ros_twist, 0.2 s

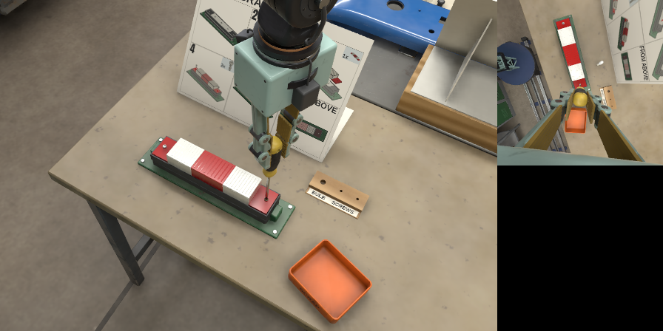R 720 -327 239, 0 0 -100, 92 -39 0, 30. Camera 286 -509 890, 49 26 -83, 51 -86 3

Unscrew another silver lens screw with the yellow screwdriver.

twist: {linear: {x: 0.001, y: 0.001, z: 0.000}, angular: {x: 0.00, y: 0.00, z: 1.57}}
gripper: {position: 0.022}
